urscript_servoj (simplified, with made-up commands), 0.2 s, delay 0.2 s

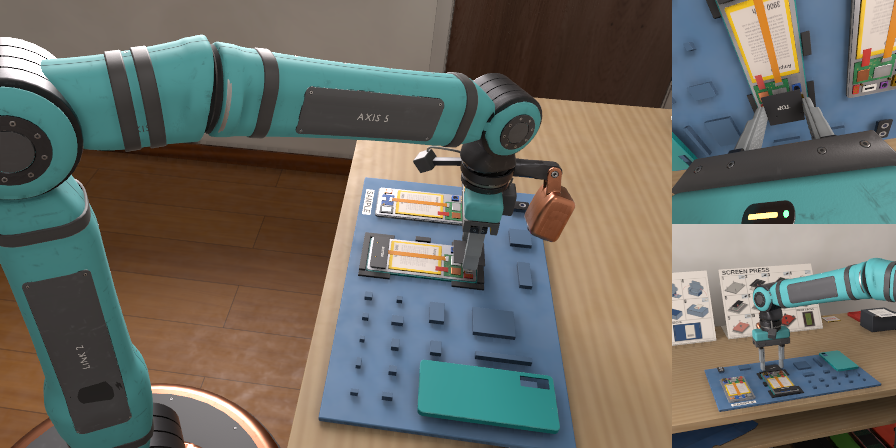R joints -28 -6 111 0 75 29, 529 245 43, 0 0 -100, 3 100 0, 50. Camera 400 -477 666, -8 77 -64, 99 11 2
servoj([-0.4817, -0.1002, 1.9322, -0.0005, 1.3098, 0.5088])
rq_move(139)

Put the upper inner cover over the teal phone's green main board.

servoj([-0.4746, -0.1269, 1.9717, -0.0006, 1.2980, 0.5017])
rq_move(145)
